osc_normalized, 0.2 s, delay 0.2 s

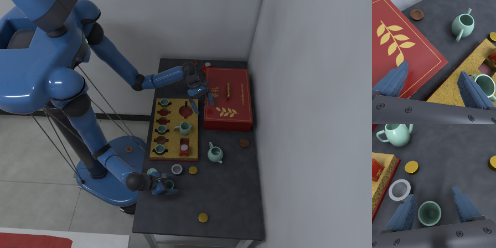R 435 -401 76, 68 20 -71, 29 -96 0, 68. L 621 8 132, 35 -54 -76, -84 -55 0, 94. Base. Camera 484 -906 1313, 2 57 -82, 100 -5 -1

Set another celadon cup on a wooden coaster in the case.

[0.000, 0.000, 0.000, 0.000, 0.000, 0.000, -0.44, 0.000, 0.000, 0.000, 0.000, 0.000, 0.000, -0.99, 0.065, 0.138, -0.060]
